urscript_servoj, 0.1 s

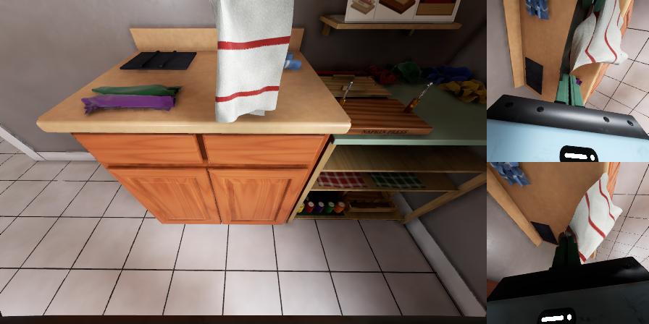R joints 154 19 -69 73 93 -90 -37, 597 -43 1180, 50 37 -79, -84 -1 -54, 2. L joints 164 14 -80 68 90 -101 143, 597 75 1195, 57 -2 -82, -82 2 -57, 2. Torso joints 259. Base. Head 0 49. Camera 236 0 1157, 66 0 -75, 0 -100 0
servoj([2.6926, 0.3311, -1.2000, 1.2763, 1.6318, -1.5781, -0.6375]) # right
rq_move(249) # right
servoj([2.8614, 0.2449, -1.3971, 1.1796, 1.5622, -1.7541, 2.4886]) # left
rq_move(251) # left
set_torso([0.259])
set_base([0.000, 0.000, 0.0000])
set_head([0.0007, 0.8484])

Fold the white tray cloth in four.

servoj([2.6896, 0.3389, -1.1985, 1.2978, 1.6316, -1.5776, -0.6244]) # right
rq_move(244) # right
servoj([2.8597, 0.2537, -1.3946, 1.2031, 1.5634, -1.7555, 2.5035]) # left
rq_move(255) # left
set_head([0.0027, 0.8480])
